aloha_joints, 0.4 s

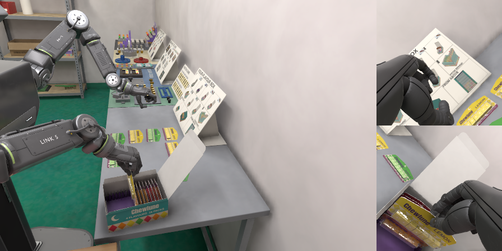R joints 107 49 -110 122 55 -54 64, 516 -116 160, 12 1 -99, 92 38 11, 0, tips 12 36 104, 21 44 105, 4 44 105, -8 36 47, -18 35 43. L joints -20 127 -16 129 157 39 -35, 502 360 160, 50 -1 -87, -87 0 -50, 18, tips 13 -18 90, 14 -61 92, 6 -36 62, -8 -34 55, -18 -33 50. Torso joints 690. Base. Camera 672 -673 643, 1 87 -49, 100 2 6
[-0.356, 2.219, -0.278, 2.247, 2.743, 0.685, -0.615, 0.23, 0.013, -0.018, 0.090, 0.014, -0.061, 0.092, 0.006, -0.036, 0.062, -0.008, -0.034, 0.055, -0.018, -0.033, 0.050, 1.863, 0.859, -1.926, 2.125, 0.959, -0.948, 1.120, 0.00, 0.012, 0.036, 0.104, 0.021, 0.044, 0.105, 0.004, 0.044, 0.105, -0.008, 0.036, 0.047, -0.018, 0.035, 0.043, 0.690, 0.000, 0.000, 0.000]

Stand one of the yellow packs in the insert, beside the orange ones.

[-0.356, 2.219, -0.278, 2.247, 2.743, 0.685, -0.615, 0.23, 0.013, -0.018, 0.090, 0.014, -0.061, 0.092, 0.006, -0.036, 0.062, -0.008, -0.034, 0.056, -0.017, -0.033, 0.050, 1.779, 0.847, -1.946, 2.122, 0.828, -0.940, 1.177, 0.00, 0.013, 0.050, 0.098, 0.019, 0.037, 0.102, 0.004, 0.036, 0.100, -0.008, 0.036, 0.047, -0.018, 0.035, 0.043, 0.690, 0.000, 0.000, 0.000]
